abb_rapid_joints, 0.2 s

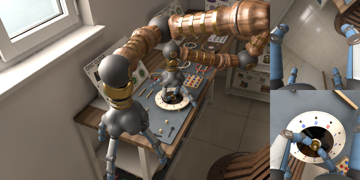R joints 19 13 -53 105 11 -113 142, 536 -18 43, 0 0 -100, -26 -97 0, 30, tips 0 -25 163, 145 0 159, 0 25 163, -145 0 158. L joints -18 74 88 124 -77 -101 -14, 446 551 290, 0 0 -100, 0 -100 0, 195, tips 0 110 179, 110 0 179, 0 -110 179, -110 0 179. Torso joints 435. Camera 141 940 867, 45 -67 -59, -87 -48 -11
T_ROB_R: MoveAbsJ [19.3,13.2,-52.5,105.4,11.3,-112.7,142.0], vmax, fine, tool0;
T_ROB_R: g_MoveTo 30.2;
T_ROB_R: Set_thumb [0.0,-24.8,162.8];
T_ROB_R: Set_index [144.9,0.0,158.7];
T_ROB_R: Set_middle [-0.5,25.0,162.6];
T_ROB_R: Set_ring [-144.9,-0.2,158.4];
T_ROB_L: MoveAbsJ [-18.4,73.7,88.0,123.9,-77.3,-100.6,-14.1], vmax, fine, tool0;
T_ROB_L: g_MoveTo 195.4;
T_ROB_L: Set_thumb [0.0,109.7,178.8];
T_ROB_L: Set_index [109.8,0.0,178.8];
T_ROB_L: Set_middle [0.0,-109.8,178.8];
T_ROB_L: Set_ring [-109.8,0.0,178.8];
Set_torso [434.8];

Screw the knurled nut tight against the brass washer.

T_ROB_R: MoveAbsJ [22.3,14.3,-56.5,105.3,12.9,-112.5,128.5], vmax, fine, tool0;
T_ROB_R: g_MoveTo 29.9;
T_ROB_R: Set_thumb [0.0,-24.6,162.4];
T_ROB_R: Set_index [146.2,0.0,157.3];
T_ROB_R: Set_middle [-0.5,24.8,162.7];
T_ROB_R: Set_ring [-144.9,-0.2,158.3];
